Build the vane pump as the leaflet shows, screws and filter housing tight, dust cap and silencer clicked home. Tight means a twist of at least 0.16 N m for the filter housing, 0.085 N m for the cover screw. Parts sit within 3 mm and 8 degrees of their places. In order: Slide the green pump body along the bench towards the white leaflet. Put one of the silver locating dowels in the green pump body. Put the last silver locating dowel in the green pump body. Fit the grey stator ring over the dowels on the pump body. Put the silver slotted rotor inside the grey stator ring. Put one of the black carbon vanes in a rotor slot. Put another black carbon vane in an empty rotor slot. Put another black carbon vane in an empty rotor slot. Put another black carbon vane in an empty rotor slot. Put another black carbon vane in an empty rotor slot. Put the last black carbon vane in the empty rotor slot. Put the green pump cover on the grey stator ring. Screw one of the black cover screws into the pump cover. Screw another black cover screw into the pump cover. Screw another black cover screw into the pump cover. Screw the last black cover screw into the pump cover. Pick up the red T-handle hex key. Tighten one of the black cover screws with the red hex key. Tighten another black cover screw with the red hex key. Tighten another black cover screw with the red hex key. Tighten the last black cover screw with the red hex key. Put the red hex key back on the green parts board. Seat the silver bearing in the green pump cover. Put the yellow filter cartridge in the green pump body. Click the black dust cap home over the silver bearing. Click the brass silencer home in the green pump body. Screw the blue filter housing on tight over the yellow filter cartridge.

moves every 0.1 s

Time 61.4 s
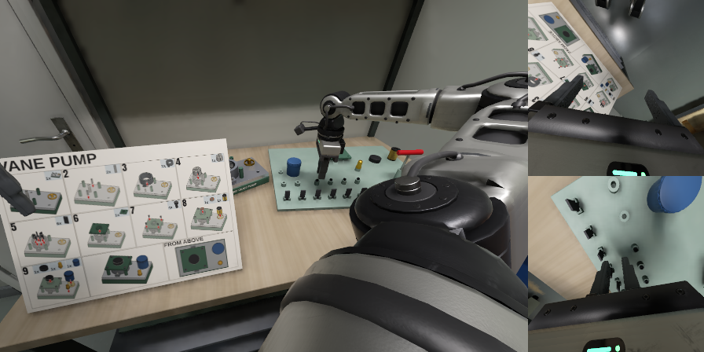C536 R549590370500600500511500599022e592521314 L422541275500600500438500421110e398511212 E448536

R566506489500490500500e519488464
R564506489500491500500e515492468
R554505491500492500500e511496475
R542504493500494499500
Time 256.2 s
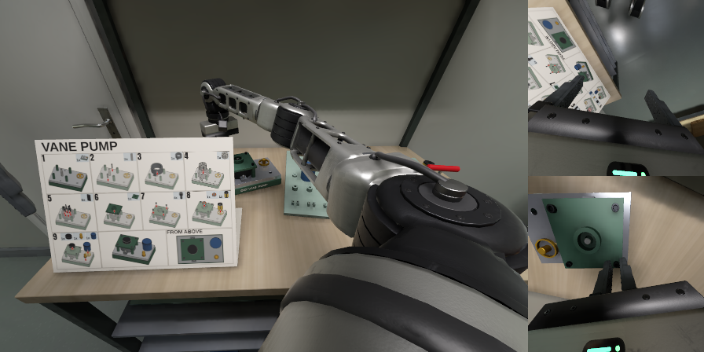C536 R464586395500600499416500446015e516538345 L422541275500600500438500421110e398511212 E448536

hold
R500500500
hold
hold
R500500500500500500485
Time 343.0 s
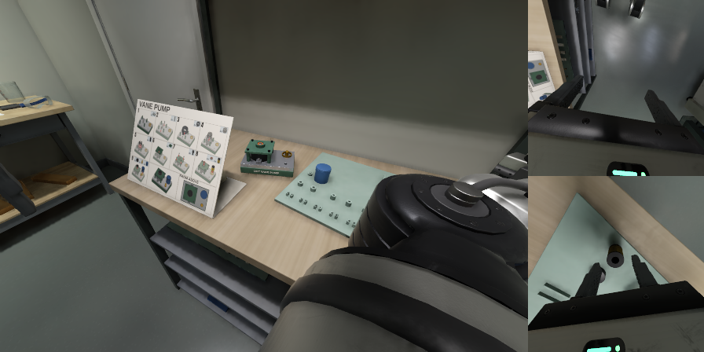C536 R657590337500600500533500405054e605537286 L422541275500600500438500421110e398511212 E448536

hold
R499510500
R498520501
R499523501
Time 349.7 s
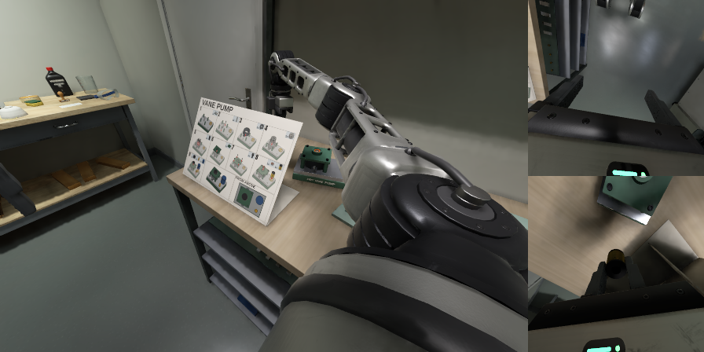C536 R514570412501600500526500404032e540529346 L422541275500600500438500421110e398511212 E448536

B510500498
B500500488
R502499499 B497500472
R502501501 L501500501 B498500455
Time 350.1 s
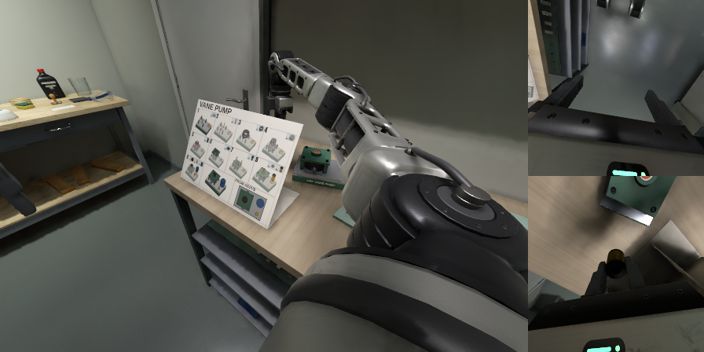C536 R514570412501600500526500404032e539530346 L422541275500600500438500421110e398511213 E448536

B500500443
R502500500 L501500501 B501500435
B501500432
B500500435
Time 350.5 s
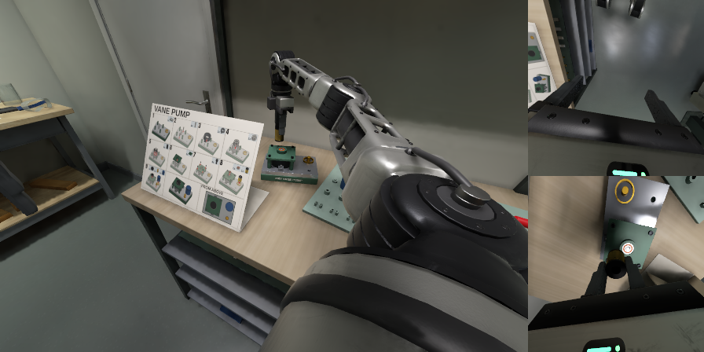C536 R515570412501600500526500404032e540530346 L422541276500600500438500421110e398511212 E448536

B500500444
B500500457
B500500473
R498500500
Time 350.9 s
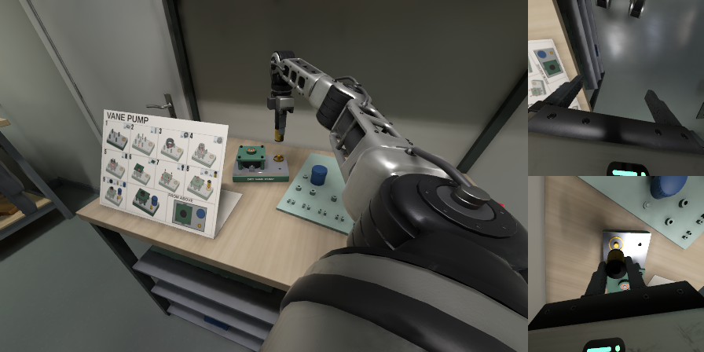C536 R514570412500600500526500404032e540530346 L422541276500600500438500421110e398511212 E448536

R497500500 L499500499
hold
hold
R501500500
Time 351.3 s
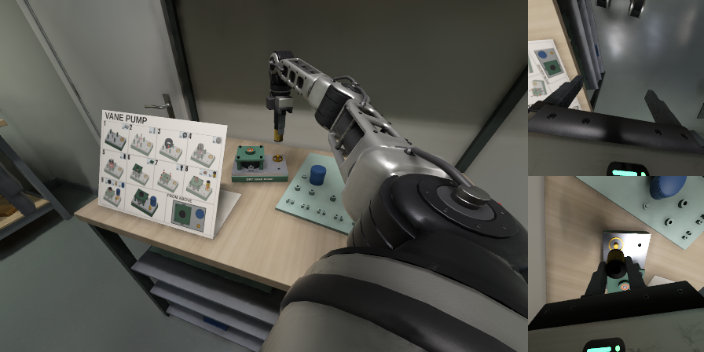C536 R514570412501600500526500404032e539529346 L422541275500600500438500421110e398511212 E448536

hold
hold
R500509500
R500519500
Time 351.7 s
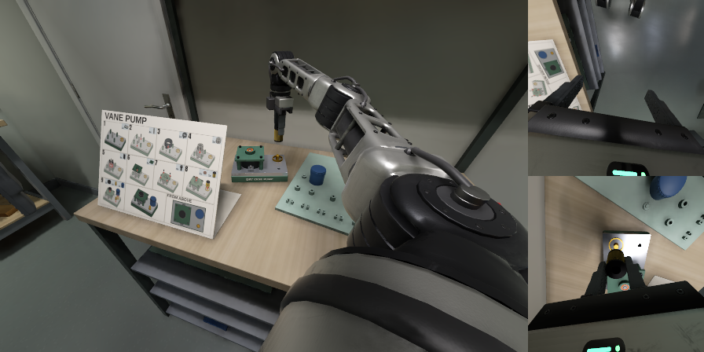C536 R514571412501600500526500404032e540530346 L422541275500600500438500421110e398511212 E448536

R500527500
R500529500
R500526500
R500519500
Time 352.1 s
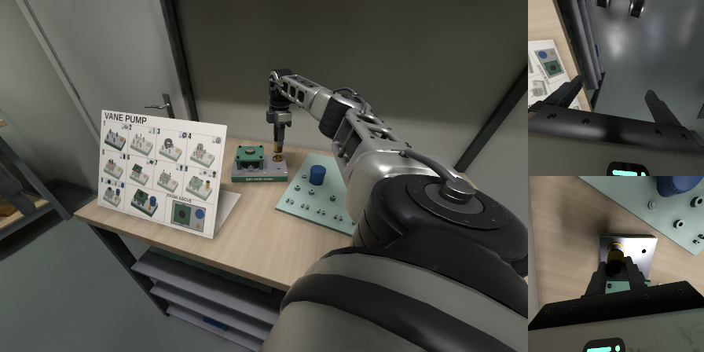C536 R514583412501600500526500404032e542535346 L422541275500600500438500421110e398511212 E448536

R500513500
R500509500
R500505499
hold
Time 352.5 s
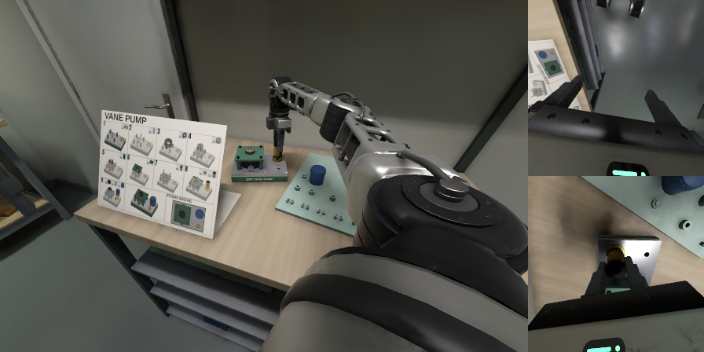C536 R514587412501600500526500404032e543537346 L422541275500600500438500421110e398511212 E448536

hold
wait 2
R500504500
R500509500
R500511500
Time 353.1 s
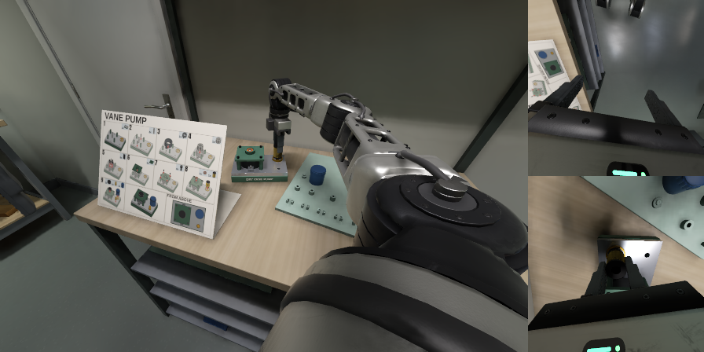C536 R514589412501600500526500404032e543537346 L422541275500600500438500421110e398511212 E448536

R500509500
R500505500
R500502500500500501516
hold
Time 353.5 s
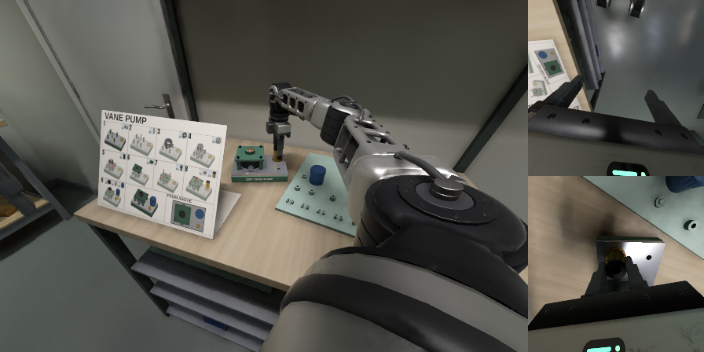C536 R514591412500600500526500404038e543538346 L422541275500600500438500421110e398511212 E448536

R500500500500500500500
hold
R500500500
hold
hold
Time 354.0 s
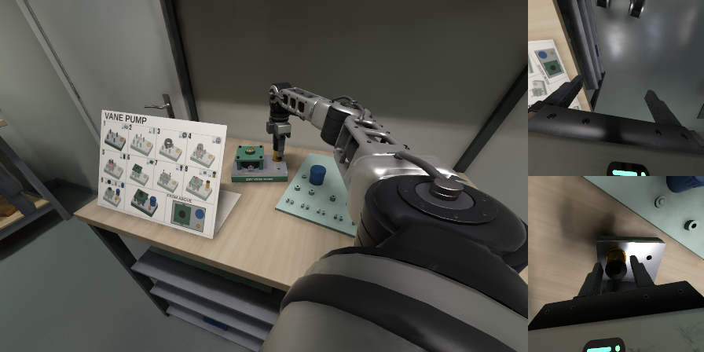C536 R514591412500600500526500404048e543538346 L422541275500600500438500421110e398511212 E448536

hold
R500488500
R503478499
R516478494
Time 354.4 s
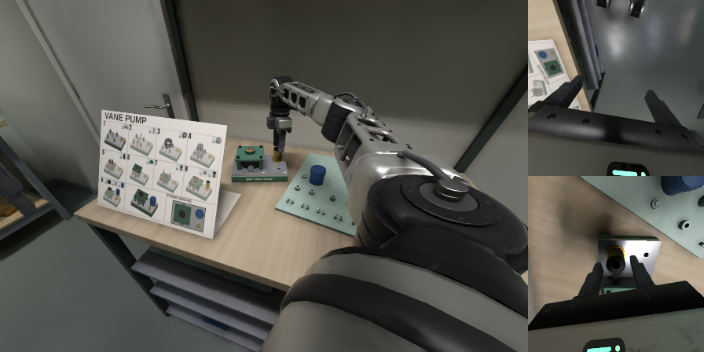C536 R515585411500600500526500404048e544537346 L422541275500600500438500421110e398511212 E448536

R532486487
R546496482500499500500
R554504478500499500518
R557507477500499500500
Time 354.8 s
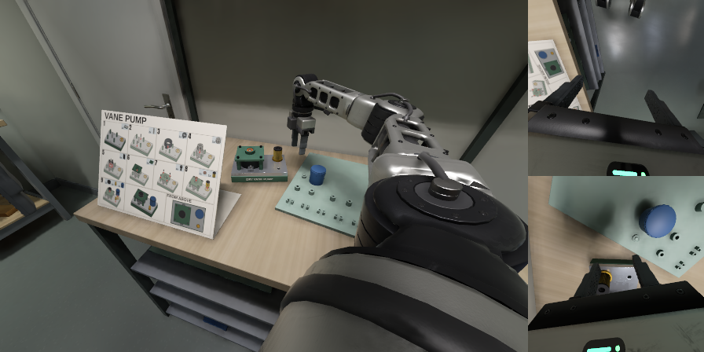C536 R535584403500600501527501404067e563536340 L422541275500600500438500421110e398511212 E448536

R558507476499499500500
R558507476499499500500
R558508477499499500500
R557508477500499500500e535495468
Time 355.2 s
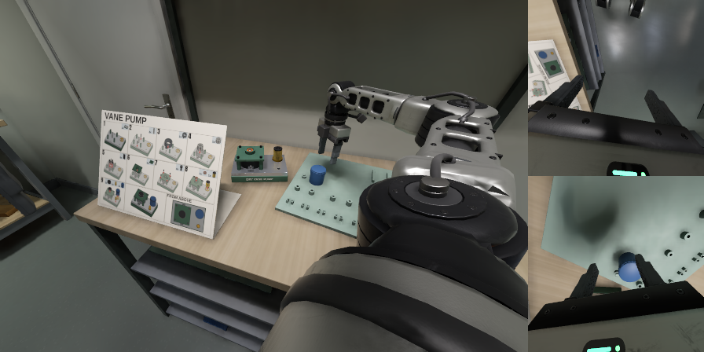C536 R559588393501600500529500404066e582532327 L422541275500600500438500421110e398511212 E448536

R557507477500499500500e530495468
R557508477e526495468
R558508477499499500500e521494471
R557507477e519498471
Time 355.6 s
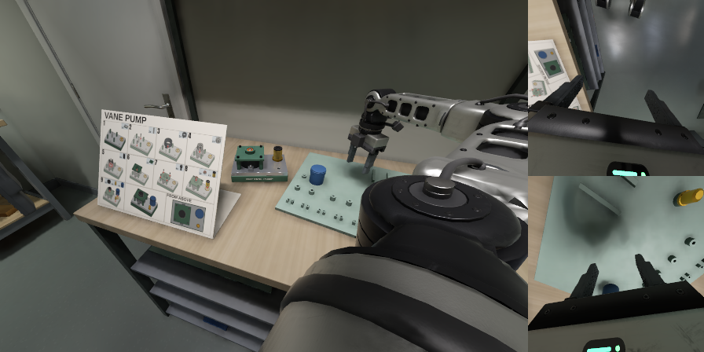C536 R584591383500600500530500405066e594530314 L422541275500600500438500421110e398511212 E448536

R558507477500499500500
R557508477500498500500
R558508477
R557507477e508502481
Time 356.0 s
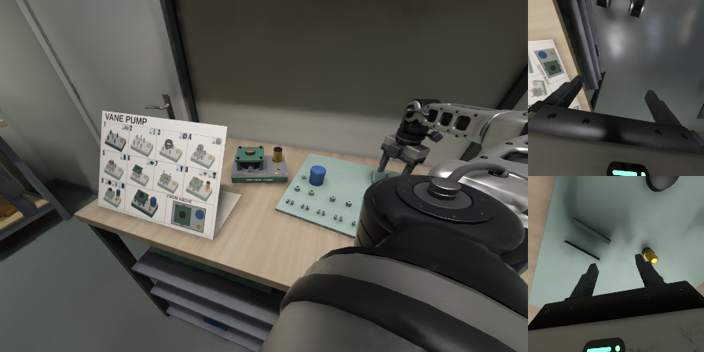C536 R608595373500600500532500405066e599530303 L422542275500600500438500421110e398511212 E448536

R557507477500499500500e506505485
R558507477e504507489
R556507478e502507496
R547507481500499499500e500507499
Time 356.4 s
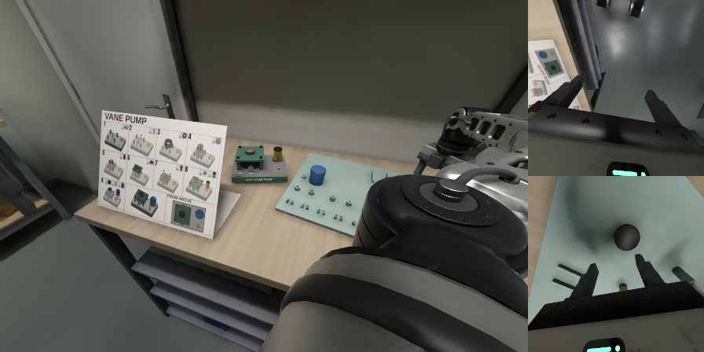C536 R632597363499600500533500406066e601532299 L422541275500600500438500421110e398511212 E448536

R535505486e499507502
R519502492
hold
hold
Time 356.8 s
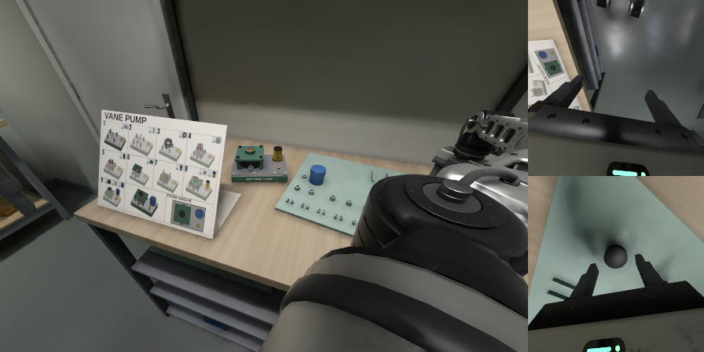C536 R639598360500600500534500406066e601534300 L422541275500600500438500421110e398511212 E448536

R500500501
hold
hold
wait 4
R500500501
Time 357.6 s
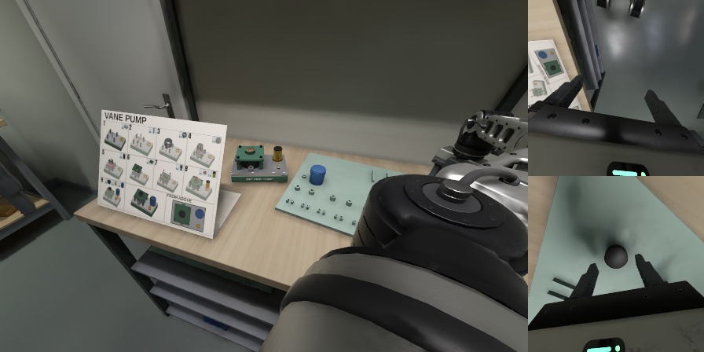C536 R639598361500600500534500406066e601534300 L422541275500600500438500421110e398511212 E448536

hold
hold
hold
R501509499
R501517499
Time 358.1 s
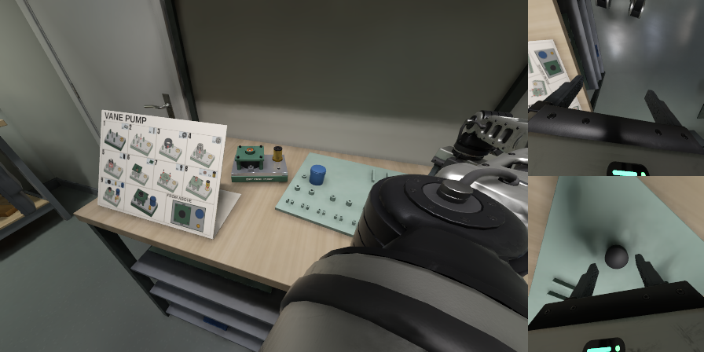C536 R639599361500600500534500406066e601535300 L422541275500600500438500421110e398511212 E448536

R501519499
R500516500
R500509500
hold
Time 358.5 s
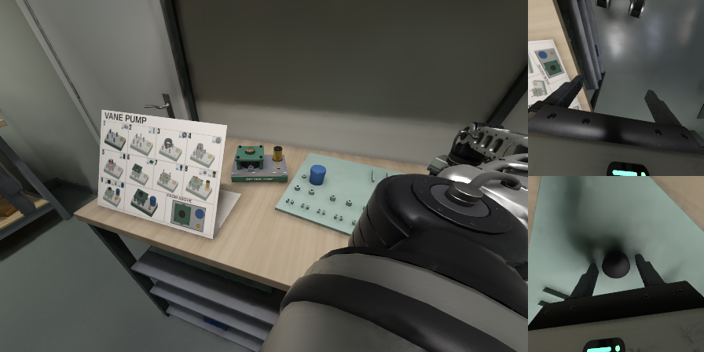C536 R639606361500600500534500406066e600538301 L422541275500600500438500421110e398511212 E448536

hold
R500500500500500500460
R500500500500500500460
R500500500500500500460
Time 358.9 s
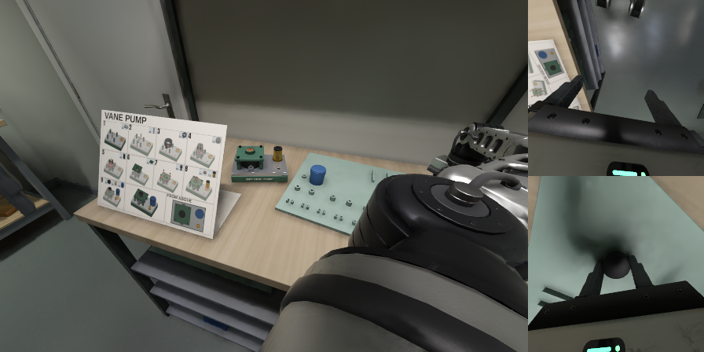C536 R639606361500600500534500406045e600538301 L422541275500600500438500421110e398511212 E448536

R500500500499500500490
R500500500500500500490
R500500500500500500490
hold
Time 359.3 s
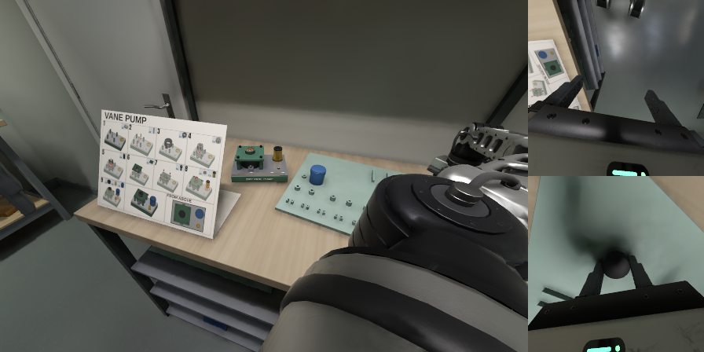C536 R639606361500600500534500406045e600538301 L422541275500600500438500421110e398511212 E448536

R500500500
hold
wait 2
R500493500
R498486501
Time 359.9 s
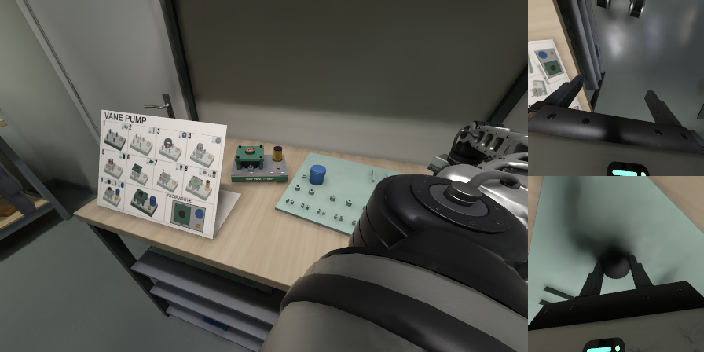C536 R639604361500600500534500406045e600537301 L422541275500600500438500421110e398511212 E448536

R488479503
R474476507
R459477511e504486489
R448482515500501501500
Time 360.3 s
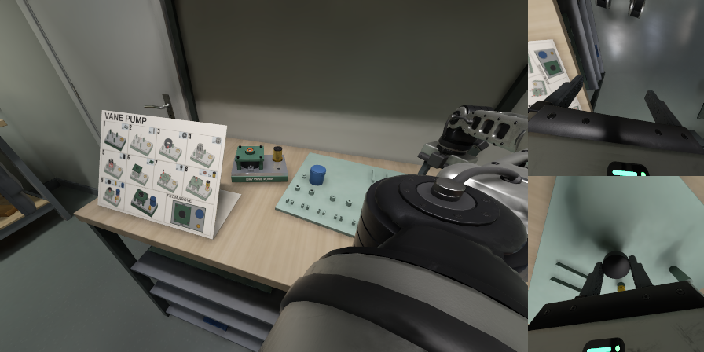C536 R626595364501600500533500406045e602531297 L422541275500600500438500421110e398511212 E448536

R443487517
R441490517
R440491517e496497509
R440492517
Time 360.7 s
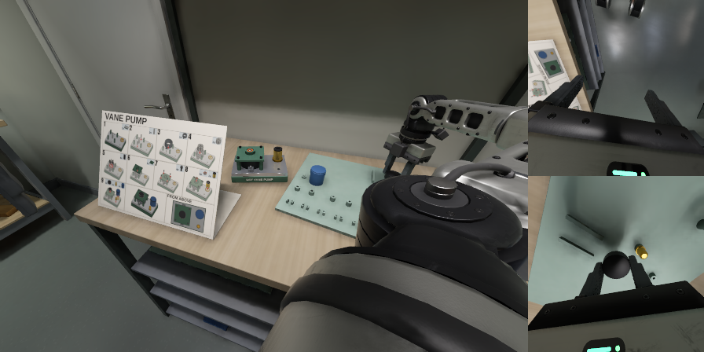C536 R601591372500600500533500406045e601528299 L422541275500600500438500421110e398511212 E448536

R441493517500501500500
R440493517
R440493517e487503525
R441493517e485506526
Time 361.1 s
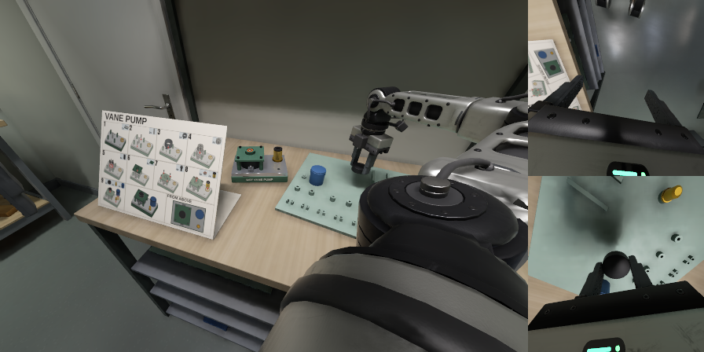C536 R576587379501600500532500405045e597527308 L422541275500600500438500421110e398511212 E448536

R441493517e482508529
R440493517500501501500
R440493517
R441493517
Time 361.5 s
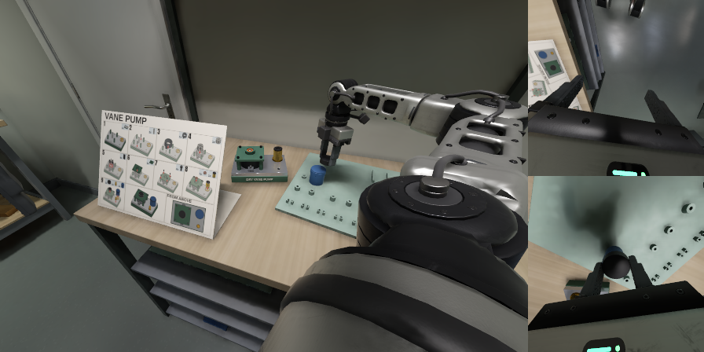C536 R551584386500600500531500405045e587530322 L422541275500600500438500421110e398511212 E448536

R441493517
R441493517500501500500
R441493517
R440493517
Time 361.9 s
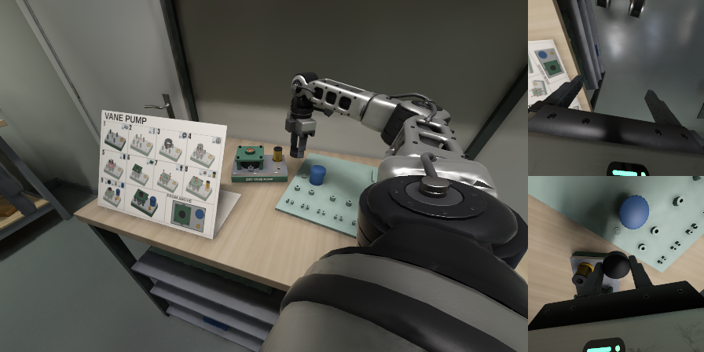C536 R525581394500600499530499405045e571535335 L422541275500600500438500421110e398511212 E448536

R440494517
R440494517
R441495517e441500518
R443497516501501500500e440495513
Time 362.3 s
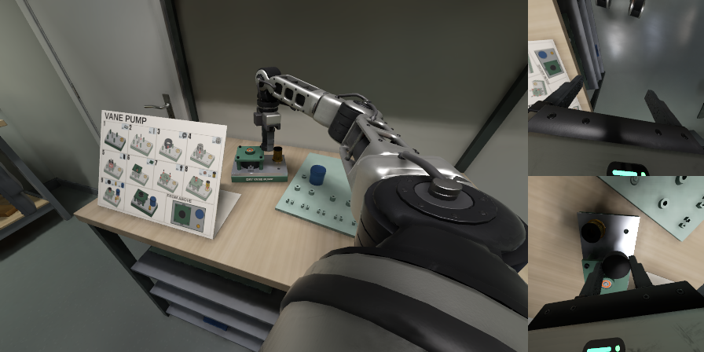C536 R500579401500600499530499405045e548537345 L422541275500600500438500421110e398511212 E448536

R452501513
R464505510
R482504506
R494501503500500500500
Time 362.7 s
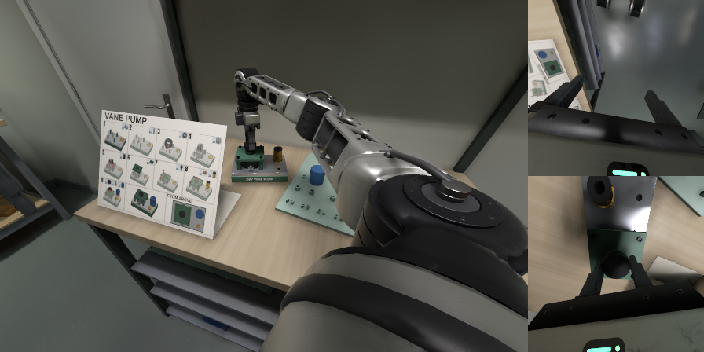C536 R488580404500600500529500404045e530536347 L422541275500600500438500421110e398511212 E448536

R500500501
hold
hold
R500504500
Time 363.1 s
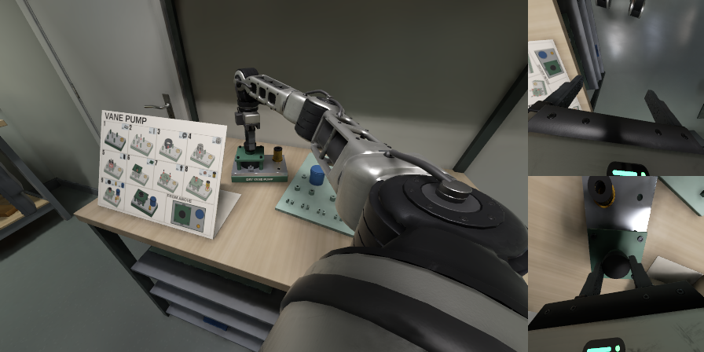C536 R487580404500600500529500404045e529536347 L422541275500600500438500421110e398511212 E448536

R500507500
R500508500
R500507500
hold
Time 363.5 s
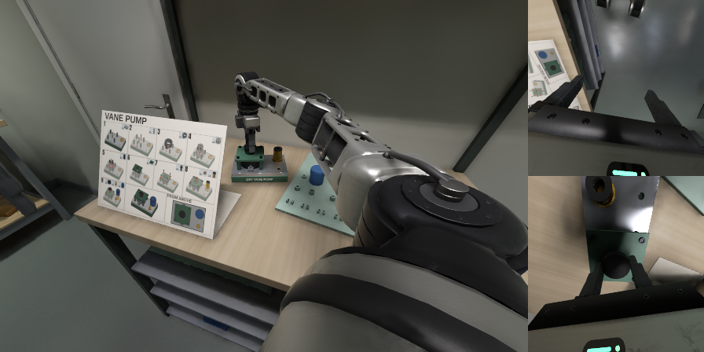C536 R487583405500600500529500404045e529537347 L422541275500600500438500421110e398511212 E448536

hold
R500503500500500499500
hold
hold
hold
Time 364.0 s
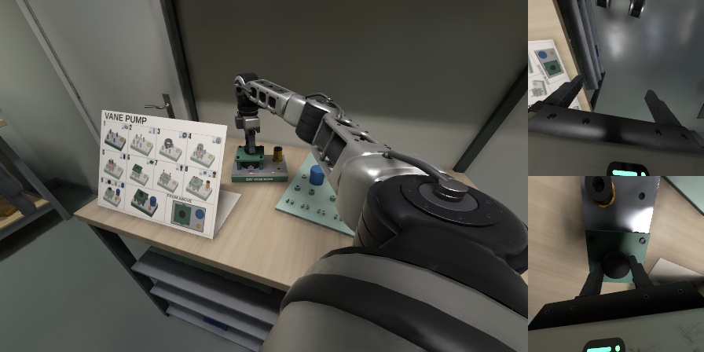C536 R488584404500600500529500404045e530537347 L422541275500600500438500421110e398511212 E448536

hold
hold
R500504500
R500509500
R500511500
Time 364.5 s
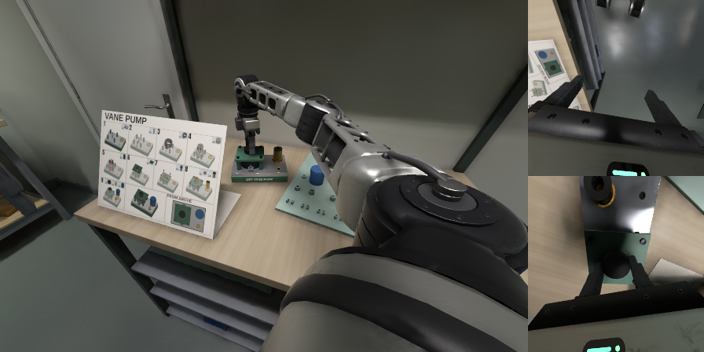C536 R487585404500600500529500404045e530538347 L422541275500600500438500421110e398511212 E448536

R500510500
R501509500
hold
hold
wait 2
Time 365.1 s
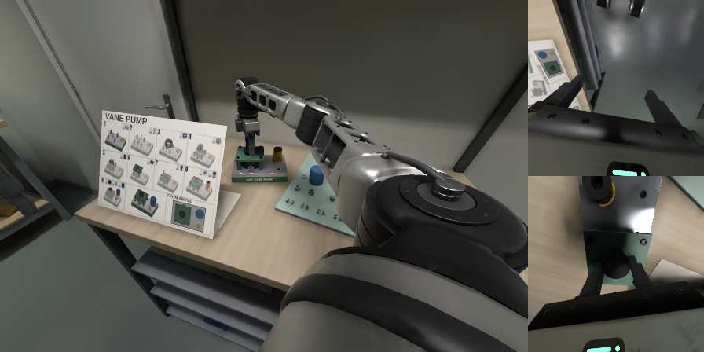C536 R487586405500600501529500404045e530538347 L422541276500600500438500421110e398511213 E448536

R501506500
R501503500
R501501500
R501500500
R501499500
R501498500
hold
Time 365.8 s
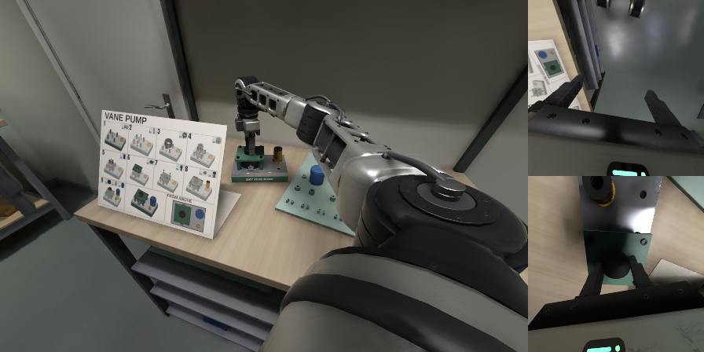C536 R487586404500600500529500404045e530538347 L422541275500600500438500421110e398511212 E448536

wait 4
R501499500
R501500500
hold
R501500500500500500515
hold
hold
